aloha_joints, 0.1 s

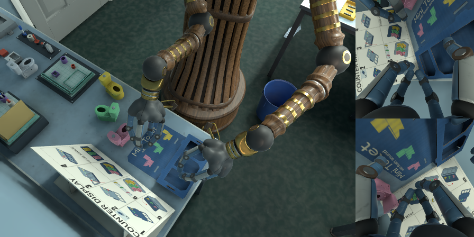R joints -65 32 68 104 -23 -74 -13, 789 -98 87, 64 0 -77, 77 0 64, 100, tips 0 -105 180, 15 0 179, 0 15 179, -15 0 179. L joints 46 54 -82 81 84 -44 12, 849 82 98, 42 -70 -58, -86 -10 -50, 100, tips 0 105 180, 15 0 179, 0 -15 179, -14 0 179. Torso joints 368. Camera 1127 121 1007, -46 -12 -88, -29 96 2
[0.796, 0.934, -1.437, 1.414, 1.467, -0.765, 0.217, 0.51, 0.000, 0.105, 0.180, 0.015, 0.000, 0.179, 0.000, -0.015, 0.179, -0.014, 0.000, 0.179, -1.143, 0.554, 1.192, 1.816, -0.399, -1.294, -0.226, 0.51, 0.000, -0.105, 0.180, 0.015, 0.000, 0.179, 0.000, 0.015, 0.179, -0.015, 0.000, 0.179, 0.368]

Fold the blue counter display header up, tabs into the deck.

[0.827, 0.924, -1.423, 1.392, 1.495, -0.763, 0.133, 0.54, 0.000, 0.110, 0.179, 0.015, 0.001, 0.179, 0.000, -0.015, 0.179, -0.015, 0.000, 0.179, -1.162, 0.524, 1.204, 1.808, -0.380, -1.238, -0.209, 0.54, 0.000, -0.110, 0.179, 0.015, 0.000, 0.179, 0.000, 0.015, 0.179, -0.015, 0.000, 0.179, 0.367]
